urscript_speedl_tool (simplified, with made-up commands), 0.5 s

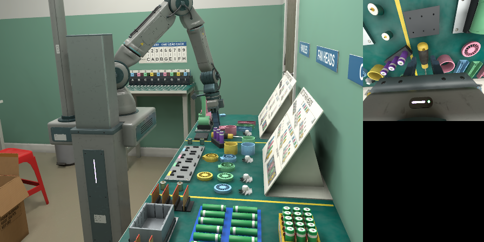R 150 416 1563, 14 99 -3, 22 0 98, 37. Base. Camera 1285, -1 24 97, 100 4 0

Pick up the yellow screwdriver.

speedl(in_tool([-0.001, -0.002, 0.091, 0.00, 0.00, 0.00]), a=5)
rq_move(169)
set_base([0.000, 0.000, 0.000])
